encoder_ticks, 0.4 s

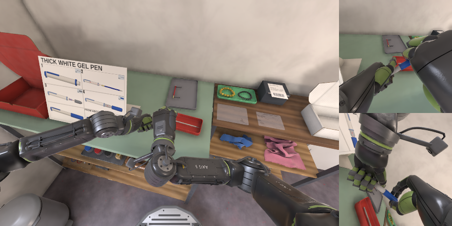R joints 38 9 -79 121 -45 -103 41, 434 4 155, 70 -33 -63, 71 30 64, 11, tips 16 32 124, 23 58 126, 7 58 125, -10 43 56, -22 42 51. L joints 52 50 -71 122 48 -48 82, 417 48 77, -17 -62 -77, -98 11 14, 0, tips 54 -100 78, 23 -46 56, 6 -44 52, -13 -42 46, -29 -42 44. Torso joints 403. Base. Head 0 49. Camera 100 1 569, 66 0 -75, 0 -100 0
2482,2153,1152,3430,1538,873,2511,11,16,32,124,23,58,126,7,58,125,-10,43,56,-22,42,51,2634,2622,1238,3431,2599,1498,2979,0,54,-100,78,23,-46,56,6,-44,52,-13,-42,46,-29,-42,44,403,0,0,2048,2047,2605

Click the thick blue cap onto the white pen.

2482,2156,1154,3431,1537,872,2511,0,15,49,118,22,49,122,6,51,122,-11,42,56,-21,41,52,2628,2627,1240,3429,2600,1509,2978,0,61,-97,79,22,-51,83,5,-49,84,-12,-43,76,-28,-42,67,403,0,0,2048,2047,2604
